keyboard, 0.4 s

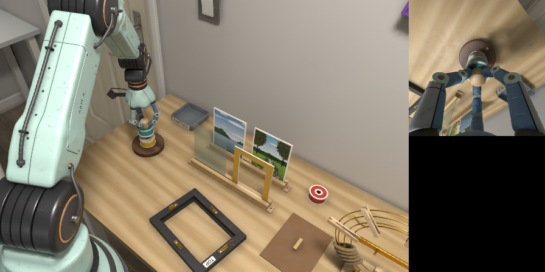R -207 727 865, 1 100 0, 52 0 86, 22, tips 0 -18 145, 18 10 146, -16 10 146. Base. Camera 841, 0 67 74, 100 1 0

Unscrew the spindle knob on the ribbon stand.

> d1 q46 x15
